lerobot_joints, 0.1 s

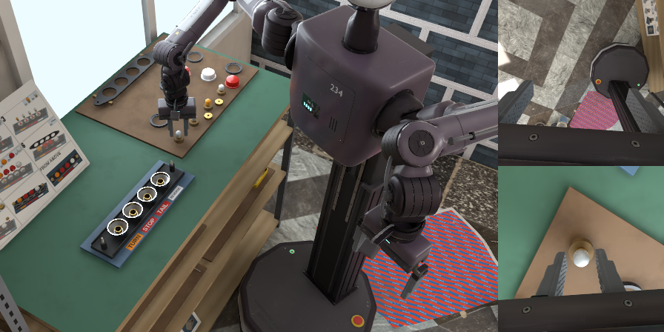R joints 94 105 -123 117 -64 -14 39, 260 -450 45, 0 0 -100, 86 -50 0, 34. L joints 13 139 2 120 -77 50 121, 339 382 409, 0 0 -100, 0 -100 0, 110. Torso joints 828. Base. Camera 889 632 1247, -44 -51 -74, -79 61 5
{"right_j1.pos": 93.6, "right_j2.pos": 105.0, "right_j3.pos": -122.7, "right_j4.pos": 117.2, "right_j5.pos": -63.8, "right_j6.pos": -13.5, "right_j7.pos": 39.4, "right_grip.pos": 31, "left_j1.pos": 13.2, "left_j2.pos": 138.9, "left_j3.pos": 1.9, "left_j4.pos": 119.8, "left_j5.pos": -76.8, "left_j6.pos": 49.6, "left_j7.pos": 120.7, "left_grip.pos": 100, "t1.pos": 827.9, "forward.pos": 0.0, "left.pos": 0.0, "turn_left.pos": 0.0}

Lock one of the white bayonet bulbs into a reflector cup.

{"right_j1.pos": 93.6, "right_j2.pos": 104.9, "right_j3.pos": -122.7, "right_j4.pos": 117.2, "right_j5.pos": -63.8, "right_j6.pos": -13.5, "right_j7.pos": 39.4, "right_grip.pos": 7, "left_j1.pos": 13.2, "left_j2.pos": 138.9, "left_j3.pos": 1.9, "left_j4.pos": 119.7, "left_j5.pos": -76.8, "left_j6.pos": 49.6, "left_j7.pos": 120.7, "left_grip.pos": 100, "t1.pos": 827.9, "forward.pos": 0.0, "left.pos": 0.0, "turn_left.pos": 0.0}
